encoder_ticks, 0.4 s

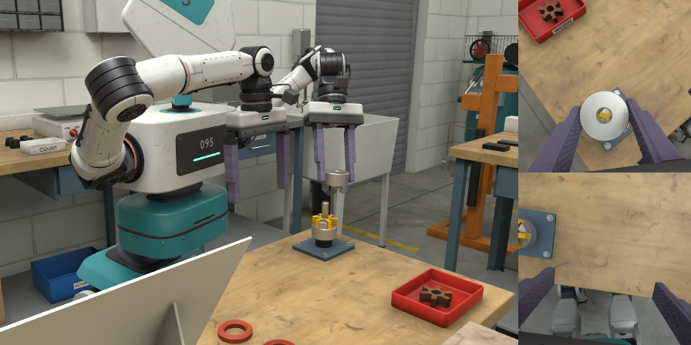R joints 128 27 -92 108 -56 94 -86, 346 -74 171, 5 0 -100, -22 -98 -1, 128. L joints -40 141 66 108 125 -67 19, 442 92 177, 24 -31 -92, -68 -73 7, 57. Torso joints 244. Base. Camera 895 -916 473, -53 81 -25, 84 55 1
3508,2359,1003,3278,1414,3117,1071,128,1592,3648,2799,3278,3468,1287,2262,57,244,0,0,2048

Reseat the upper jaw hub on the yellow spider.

3509,2441,1009,3324,1444,3148,1048,128,1607,3676,2775,3352,3426,1317,2336,47,244,0,0,2048
